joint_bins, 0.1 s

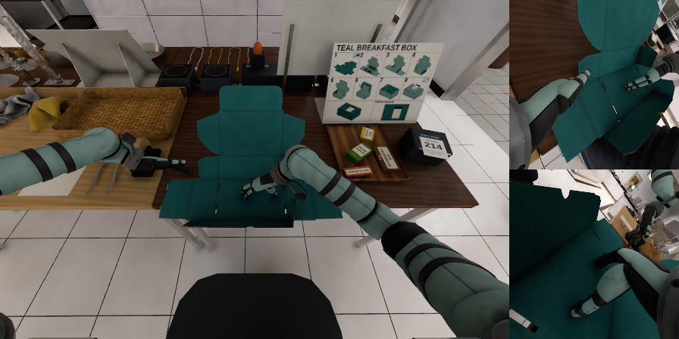R joints 39 26 -39 98 89 -86 -16, 419 -17 793, 1 3 -100, -1 100 3, 81, tips 12 -11 102, 18 89 104, 3 90 105. L joints 55 73 -69 90 156 -68 38, 427 230 874, -63 -69 -35, -70 32 64, 22, tips 46 -87 63, 22 -119 84, 4 -126 89. Torso joints 236. Base. Head 0 47. Camera 138 1 1350, 57 0 -82, 0 -100 0

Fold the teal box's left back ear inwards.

128 128 128 128 128 128 128 230 128 128 128 128 128 128 128 128 128 128 112 139 106 126 113 134 71 128 128 128 128 128 128 128 128 128 128 128 128 128 128 128
